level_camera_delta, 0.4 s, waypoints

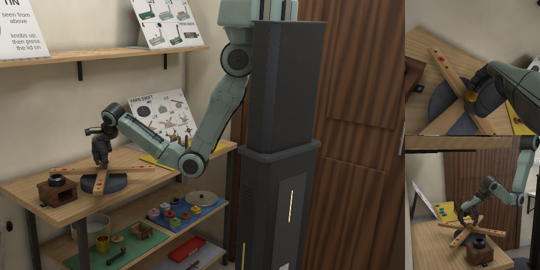R -399 584 1424, 1 100 0, -53 0 85, 35, tips 18 25 148, 30 78 149, 8 80 149, -13 52 68. Base. Camera 1504, 1 30 95, 100 -2 0

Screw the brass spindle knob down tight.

R500500498499430500501t502504501i500504501m500503500r500497511 B499500500
